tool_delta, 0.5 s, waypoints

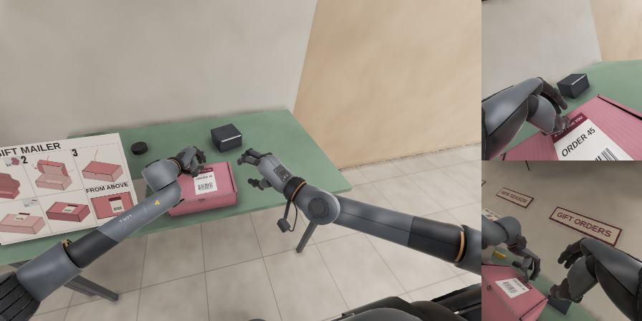R 20 410 377, -57 62 54, -38 -78 49, 49, tips 17 14 124, 27 80 125, 6 80 125, -13 40 67. L -151 518 512, 32 88 35, 4 36 -93, 13, tips 16 -33 123, 25 -62 124, 6 -62 124, -13 -40 67. Base. Camera 614, 0 70 72, 100 0 0

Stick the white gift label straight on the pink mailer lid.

R500500501500500500499t500500500i500500500m500500500r500500500 L496504410492509481522t500513501i501489500m500489500r500500500 B500500500
